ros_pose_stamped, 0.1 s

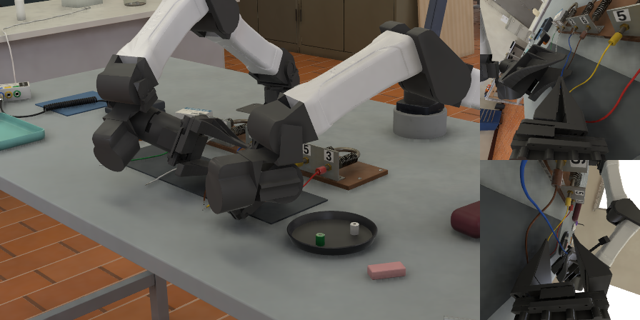R 413 -85 862, -32 89 -32, -38 19 91, 44. L 442 -42 879, -36 -89 -28, -37 41 -83, 1. Camera 1302 758 1293, -68 -65 -33, -68 73 -4
right_pose: {position: {x: 0.4128, y: -0.0847, z: 0.8625}, orientation: {x: 0.255, y: -0.772, z: -0.583, w: 0.013}}
right_gripper: {position: 0.0444}
left_pose: {position: {x: 0.4416, y: -0.0422, z: 0.8794}, orientation: {x: 0.054, y: -0.800, z: 0.539, w: 0.260}}
left_gripper: {position: 0.0008}

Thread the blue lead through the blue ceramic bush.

right_gripper: {position: 0.0288}
left_pose: {position: {x: 0.4417, y: -0.0424, z: 0.8792}, orientation: {x: 0.054, y: -0.800, z: 0.539, w: 0.260}}
left_gripper: {position: 0.0000}
